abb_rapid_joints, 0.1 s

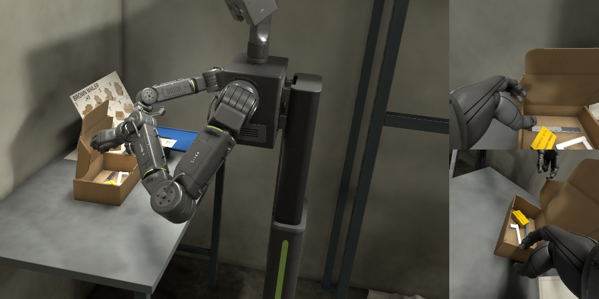R joints 58 49 -75 94 96 -53 -38, 492 -145 953, -9 4 -100, 31 95 1, 32, tips 13 20 104, 20 58 105, 7 71 108, -8 34 56, -18 33 50. L joints 22 39 -34 131 16 -73 89, 496 109 1066, 30 -57 -76, -91 -40 -7, 38, tips 12 -15 105, 19 -69 103, 4 -63 104, -8 -34 56, -18 -33 50. Torso joints 831. Base. Camera -125 1455 1699, 16 -91 -39, -98 -20 7
T_ROB_R: MoveAbsJ [57.9,49.2,-74.8,93.8,95.6,-52.8,-37.5], vmax, fine, tool0;
T_ROB_R: g_MoveTo 32.4;
T_ROB_R: Set_thumb [12.8,19.6,104.5];
T_ROB_R: Set_index [19.8,58.4,105.2];
T_ROB_R: Set_middle [6.8,70.8,108.2];
T_ROB_R: Set_ring [-7.9,33.8,55.6];
T_ROB_R: Set_little [-18.0,32.6,50.5];
T_ROB_L: MoveAbsJ [21.5,39.0,-34.0,131.4,16.4,-73.5,89.4], vmax, fine, tool0;
T_ROB_L: g_MoveTo 38.3;
T_ROB_L: Set_thumb [12.5,-14.9,104.7];
T_ROB_L: Set_index [19.0,-68.8,103.0];
T_ROB_L: Set_middle [4.4,-62.9,103.8];
T_ROB_L: Set_ring [-8.5,-33.7,55.9];
T_ROB_L: Set_little [-17.6,-32.6,49.8];
Set_torso [830.6];
Set_base [0.0,0.0,0.0];

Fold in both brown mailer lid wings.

T_ROB_R: MoveAbsJ [61.2,52.4,-74.7,96.2,97.4,-52.1,-29.9], vmax, fine, tool0;
T_ROB_R: g_MoveTo 41.1;
T_ROB_R: Set_thumb [12.7,17.6,104.5];
T_ROB_R: Set_index [19.9,60.4,105.2];
T_ROB_R: Set_middle [6.3,80.1,107.9];
T_ROB_R: Set_little [-17.9,32.6,50.6];
T_ROB_L: MoveAbsJ [26.7,49.3,-34.0,131.0,36.4,-67.9,72.5], vmax, fine, tool0;
T_ROB_L: g_MoveTo 23.5;
T_ROB_L: Set_thumb [13.5,-30.1,101.7];
T_ROB_L: Set_index [19.5,-63.8,104.6];
T_ROB_L: Set_middle [4.8,-58.8,103.7];
T_ROB_L: Set_ring [-8.5,-33.7,53.9];
T_ROB_L: Set_little [-17.4,-32.6,48.7];
Set_base [0.0,0.1,0.0];
